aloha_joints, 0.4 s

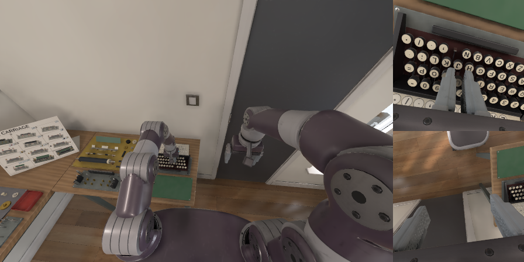R joints -11 -8 11 122 0 55 11, 321 -139 442, 0 0 -100, 0 100 0, 94. L joints 3 68 16 71 0 25 0, 512 215 62, 0 0 -100, -7 100 0, 14. Torso joints 862. Base. Camera 21 7 929, 67 6 -74, 9 -100 0
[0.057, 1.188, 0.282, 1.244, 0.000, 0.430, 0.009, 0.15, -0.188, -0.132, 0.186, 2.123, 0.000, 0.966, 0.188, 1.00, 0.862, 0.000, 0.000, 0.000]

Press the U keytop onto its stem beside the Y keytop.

[0.057, 1.209, 0.282, 1.228, 0.001, 0.425, 0.010, 0.11, -0.188, -0.131, 0.186, 2.122, 0.000, 0.966, 0.188, 1.00, 0.862, 0.000, 0.000, 0.000]
